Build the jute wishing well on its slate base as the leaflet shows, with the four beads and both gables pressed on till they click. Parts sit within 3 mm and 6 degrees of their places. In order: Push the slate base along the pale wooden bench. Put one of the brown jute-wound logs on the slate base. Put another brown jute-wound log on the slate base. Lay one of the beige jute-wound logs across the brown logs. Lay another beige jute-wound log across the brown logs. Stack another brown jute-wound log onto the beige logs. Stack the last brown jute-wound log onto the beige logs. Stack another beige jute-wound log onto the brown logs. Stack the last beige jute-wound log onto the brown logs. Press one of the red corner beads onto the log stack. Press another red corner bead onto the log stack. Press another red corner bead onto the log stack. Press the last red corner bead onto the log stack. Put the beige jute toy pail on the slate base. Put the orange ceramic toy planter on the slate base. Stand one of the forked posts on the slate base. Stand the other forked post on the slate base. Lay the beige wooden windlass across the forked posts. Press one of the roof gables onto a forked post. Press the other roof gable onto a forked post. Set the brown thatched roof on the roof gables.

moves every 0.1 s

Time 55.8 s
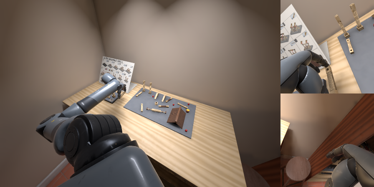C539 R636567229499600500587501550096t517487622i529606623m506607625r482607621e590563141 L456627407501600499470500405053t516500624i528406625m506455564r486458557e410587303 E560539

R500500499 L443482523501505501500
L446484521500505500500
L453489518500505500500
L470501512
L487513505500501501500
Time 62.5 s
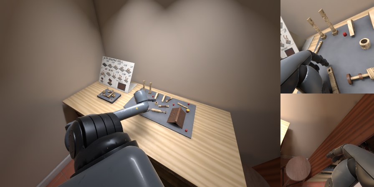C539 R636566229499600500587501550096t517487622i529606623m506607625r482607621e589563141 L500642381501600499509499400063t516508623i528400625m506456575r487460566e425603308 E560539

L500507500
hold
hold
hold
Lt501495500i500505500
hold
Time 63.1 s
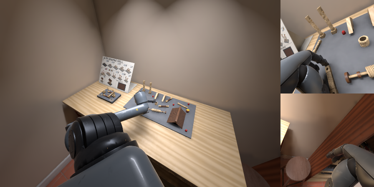C539 R636566229499600500587501550096t517487622i529606623m506607625r482607621e589563141 L500644381501600499509499400059t517505624i528403625m506456575r487460566e425604308 E560539

Lt500495500i499504500
Lt500496500i500504500
Lt500499500i500501500
Lt500493501i499507501m500500499r500500499
Lt500487501i499513501m500500497r500500497
Lt501483501i499517501
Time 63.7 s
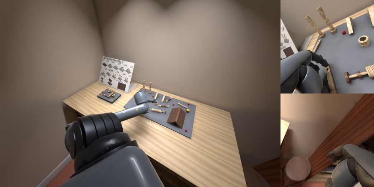C539 R636566229499600500587501550096t517487622i529606623m506607625r482607621e589563141 L500644381501600499509499400054t516501624i528406625m506456574r487460565e425604308 E560539

Li499516501m500500497r500500497
Lt502483501i499517501m500500497r500500497
Lm500500497
Lm500500497r500500497
Lm500500497r500500497
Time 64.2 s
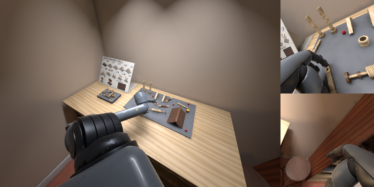C539 R636566229499600500587501550096t517487622i529606623m506607625r482607621e589563141 L500644381501600499509499400053t516500624i528406625m506456568r487460560e425604308 E560539

hold
Lt503483501m500500497r500499498
hold
L500500501
Lm500499498r500499499
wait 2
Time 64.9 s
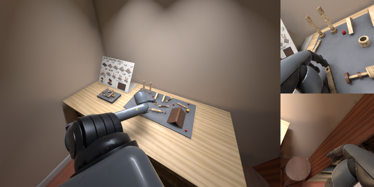C539 R636566229499600500587501550096t517487622i529606623m506607625r482607621e589563141 L500644382501600499509499400053t516501624i528406625m506455564r487458557e425604308 E560539

L499492500e498496503
L497484501e496493504
L487479507500502500500
L475479514500505500500
L461483521500507500500
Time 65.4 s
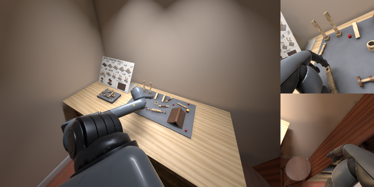C539 R636566229499600500587501550096t517487622i529606623m506607625r482607621e589563141 L495636385501600500505499400053t516501624i528406625m506455564r487458557e421600308 E560539

L450488526500508500500
L446489528500508500500
L446489528501509500500
L448489527501509500500e485481493
L448488527501508500500e487480497
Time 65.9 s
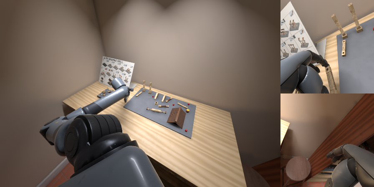C539 R636566229499600500587501550096t517487622i529606623m506607625r482607621e589563141 L467630400501600500489500401053t516501624i528406625m506455564r487458557e411590301 E560539

L447488527500508500500
L446488527500508501500
L446488527501508501500
L447488526501509500500
L446488526500509500500
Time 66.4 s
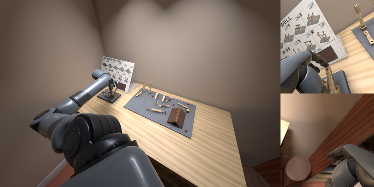C539 R636566229499600500587501550096t517487622i529606623m506607625r482607621e589563141 L438624415501600500473500404053t516501624i528406625m506455564r487458557e408581305 E560539

L448489526500508500500
L453492524500507500500
L460497520500507501500
L476506512
L490513504501501501500
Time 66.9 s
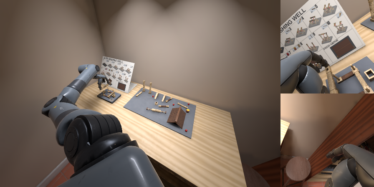C539 R636566229499600500587501550096t517487622i529606623m506607625r482607621e590563141 L417621426501600500461500408053t516501624i528406625m506455564r487458557e413576317 E560539

L498511500
hold
hold
hold
L500501500
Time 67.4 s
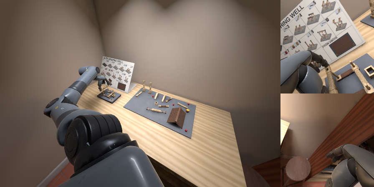C539 R636566229499600500587501550096t517487622i529606623m506607625r482607621e589563141 L416625427501600500461501408053t516501624i528406625m506455564r487458557e414577317 E560539

L500503499500499499500
L500506499
L500509499
L500511500
L500513500
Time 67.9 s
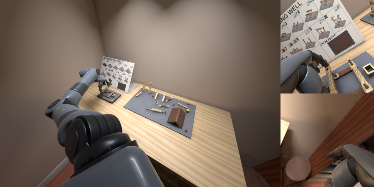C539 R636566229499600500587501550096t517487622i529606623m506607625r482607621e589563141 L416629426501600500462501407053t516501624i528406625m506455564r487458557e414579316 E560539

L500517500
L500521500t504483501r500499499
L500519500
L500514500
L500508499
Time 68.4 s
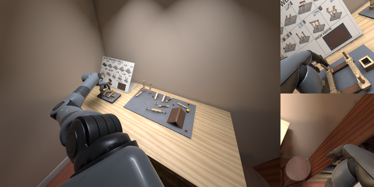C539 R636566229499600500587501550096t517487622i529606623m506607625r482607621e589563141 L416638426502600500462501407054t518501624i528406625m506455564r486457556e416583317 E560539

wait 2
Lt501483501
hold
Lt501486501i498514501
Lt501494501i499506501
Lt501500500i500499500
Lt501501500i500499500
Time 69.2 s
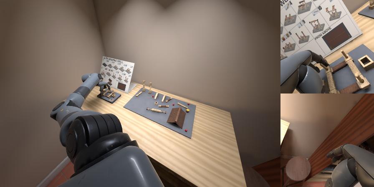C539 R636566229499600500587501550096t517487622i529606623m506607625r482607621e589563141 L416638426502600500462501407056t517502624i528404625m506455564r486457556e416583317 E560539

Lt500502500i500498500
Lt500502500i500498500
Lt500504500i500496500
Lt500504500i500498500m500501503r500501502
Li500498500m500500506r500501505
Lm500500506r500501505
Lm500500506r500501505
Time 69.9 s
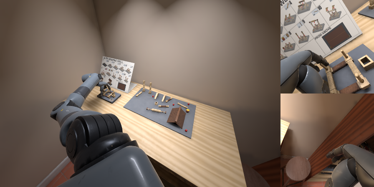C539 R636566229499600500587501550096t517487622i529606623m506607625r482607621e589563141 L416638426501600500462501407063t517507624i528400625m506455569r487458560e416583317 E560539

Lm500501505r500501505
Lm500501504r500501505
Lt500501500r500501504
Lm500500502
Lm500500501
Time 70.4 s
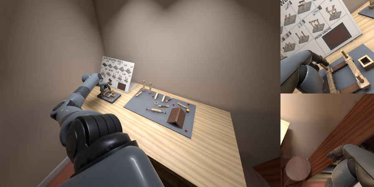C539 R636566229499600500587501550096t517487622i529606623m506607625r482607621e589563141 L416638426501600500462501407064t517508623i528400625m506456575r487460567e416583317 E560539

L500494500
L500487500
L502476499
L505468498500501500500e491486497
L520467495500505500500
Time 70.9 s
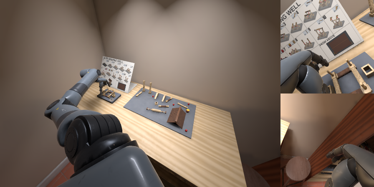C539 R636566229499600500587501550096t517487622i529606623m506607625r482607621e590563141 L417629426501600500462501408064t517508623i528400625m506456575r487460567e414579316 E560539

L539473490500510500500
L553485485500513500500
L559496484500515500500
L561503483500515500500
L562505482500515500500e501503500
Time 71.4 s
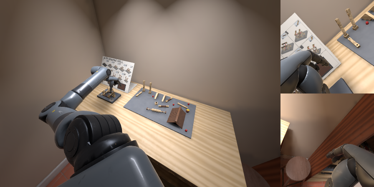C539 R636566229499600500587501550096t517487622i529606623m506607625r482607621e590563141 L444622418500600501441501419064t517508623i528400625m506456575r487460567e411579312 E560539

L562505482499515500500e503501503
L562505482499515499500e505502507
L563505482500515499500
L562505482500515500500
L561504482500515500500
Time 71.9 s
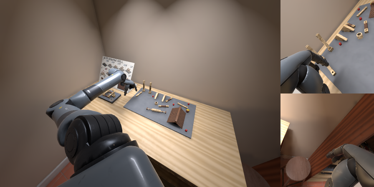C539 R636566229499600500587501550096t517487622i529606623m506607625r482607621e590563141 L481624407500600501419500441064t517508623i528400625m506456575r487460567e414580316 E560539

L561504482500515499500
L561504482499515499500
L562504482499515500500
L563504481500515500500e522496524
L562504481500515499500e525496525
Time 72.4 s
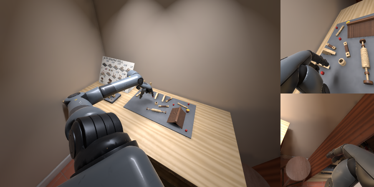C539 R636566229499600500587501550096t517487622i529606623m506607625r482607621e589563141 L515627396500600500406500466064t517508623i528400625m506456575r487460567e425580328 E560539

L562504482500515499500
L561504482500514499500
L558504483500513499500
L551504485500512499500
L536508489500509499500
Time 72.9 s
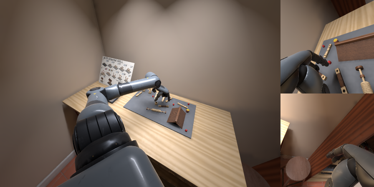C539 R636566229499600500587501550096t517487622i529606623m506607625r482607621e589563141 L545629387500600500400500491064t517508623i528400625m506456575r487460567e442581340 E560539

L520513494500505499500
L507511498
hold
hold
R500500500 L500500500
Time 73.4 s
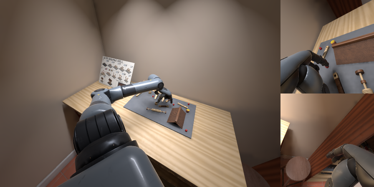C539 R636566229499600500587501550096t517487622i529606623m506607625r482607621e590563141 L548633386500600500400500493064t517508623i528400625m506456575r487460567e447583341 E560539

L501501500
L500507500
L498513500
L498518501
L498519501
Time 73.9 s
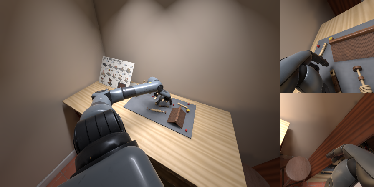C539 R636566229499600500587501550096t517487622i529606623m506607625r482607621e590563141 L548639386501600500400501493064t517508623i528400625m506456575r487460567e447585340 E560539

L499517500
R500500499 L500514499
L500508500
hold
R500500500 L500500500
hold
Lt500497500i500501500
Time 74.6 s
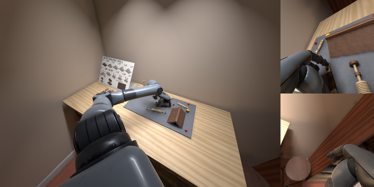C539 R636566229499600500587501550096t517487622i529606623m506607625r482607621e589563141 L548644386501600500400501493064t517508623i528400625m506456575r487460567e448588339 E560539

Lt500494500i500505500
hold
Lt500495500i500504500
Lt500495500i500504500
Lt500495501
Lt500490501i499510501m500500497r500500497
Lt500484501i499516501
